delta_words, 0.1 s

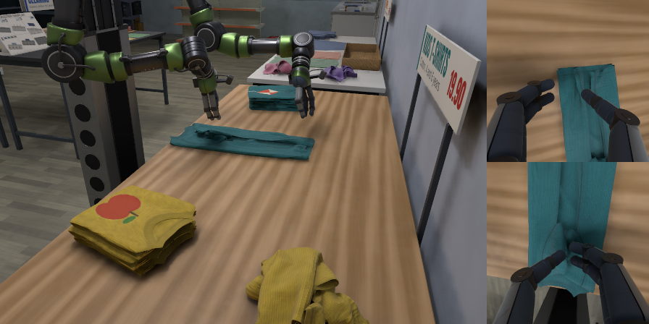R -91 400 1148, 18 98 9, -10 11 -99, 6, tips 0 -12 145, 12 11 146, -12 11 146. L 213 400 1171, 16 94 -30, -47 -19 -86, 40, tips 0 29 145, 12 -28 147, -12 -28 146. Base. Camera 504, 0 45 89, 100 0 0

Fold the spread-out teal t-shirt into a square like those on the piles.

R right 11 near 7 tipaway 0 open 21t500487500i500513500m500513500 L right 2 down 2 near 1 cw 1 open 1t500500500i500499500m500500500 B500500500
